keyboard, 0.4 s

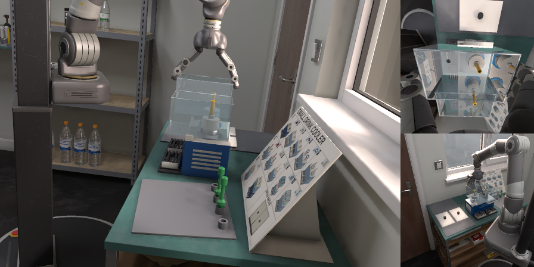R 45 225 1305, 1 100 -2, 100 -1 -6, 152, tips 0 -108 166, 30 104 169, 0 104 169, -30 104 169. Base. Camera 507, 3 31 95, 99 -11 0

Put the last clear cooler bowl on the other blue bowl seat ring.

> f23 w1 k1
